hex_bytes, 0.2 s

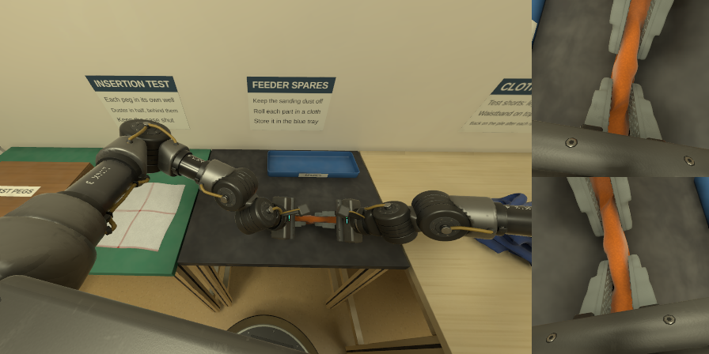R 166 541 314, -60 68 43, 4 -50 86, 19. L 110 541 317, 64 68 36, -5 50 -86, 19. Camera 573, 0 74 67, 100 0 0

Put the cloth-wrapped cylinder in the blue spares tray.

81E8B77CC800800800E278267487D4800800800E38
